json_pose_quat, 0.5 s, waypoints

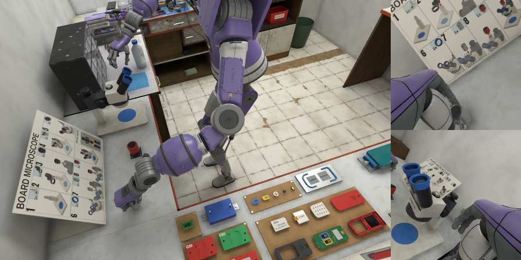R 439 -221 972, 28 19 -94, 77 54 34, 53, tips 15 13 125, 24 80 126, 6 81 125, -10 40 66. L 509 435 799, 0 0 -100, -100 0 0, 15, tips 15 -24 124, 16 -65 125, 6 -44 69, -10 -40 61. Base. Camera 317 830 1584, -13 -63 -77, -95 29 -8
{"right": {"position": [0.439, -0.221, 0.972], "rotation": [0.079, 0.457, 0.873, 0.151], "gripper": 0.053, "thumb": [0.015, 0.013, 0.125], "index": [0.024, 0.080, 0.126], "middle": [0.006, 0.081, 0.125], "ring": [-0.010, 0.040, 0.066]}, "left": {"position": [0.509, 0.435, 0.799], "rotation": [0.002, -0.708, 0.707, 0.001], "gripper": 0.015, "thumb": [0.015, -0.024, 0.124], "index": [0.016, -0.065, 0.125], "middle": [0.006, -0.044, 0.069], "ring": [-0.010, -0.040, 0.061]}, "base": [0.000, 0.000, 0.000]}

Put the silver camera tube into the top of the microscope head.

{"right": {"index": [0.024, 0.081, 0.126], "ring": [-0.010, 0.040, 0.065]}, "left": {"position": [0.509, 0.434, 0.813], "gripper": 0.001, "thumb": [0.016, -0.031, 0.123], "index": [0.016, -0.058, 0.123], "middle": [0.007, -0.045, 0.065], "ring": [-0.010, -0.042, 0.057]}}
